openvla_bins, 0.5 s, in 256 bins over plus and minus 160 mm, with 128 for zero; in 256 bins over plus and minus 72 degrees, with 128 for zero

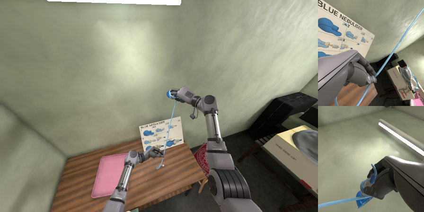R 98 -62 682, -41 -5 91, -66 -68 -33, 26, tips 15 25 125, 22 65 125, 5 68 126, -12 43 56, -28 40 51. L 24 348 759, 96 28 -4, -15 41 -90, 0, tips 15 -37 126, 21 -54 126, 5 -50 127, -12 -43 56, -28 -40 51. Base. Head 6 40. Camera 1028, 0 -77 -64

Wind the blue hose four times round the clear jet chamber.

197 155 154 102 168 117 29 128 128 128 128 128 128 128 128 128 128 128 128 128 128 128 133 131 152 141 124 149 0 128 128 128 128 128 128 128 128 128 128 128 128 128 128 128 128 128 128 128 128
